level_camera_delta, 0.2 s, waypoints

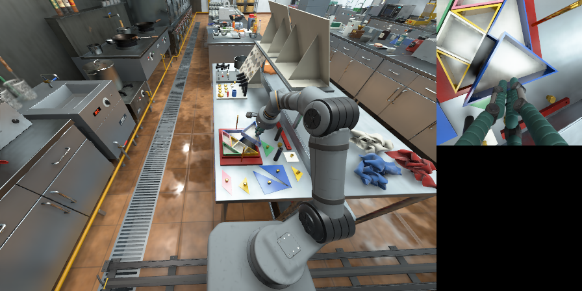R 230 585 614, -3 94 35, -50 -31 81, 8. Base. Camera 1510, 0 75 66, 100 0 0

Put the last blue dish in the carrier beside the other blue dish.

R492513484498497498492
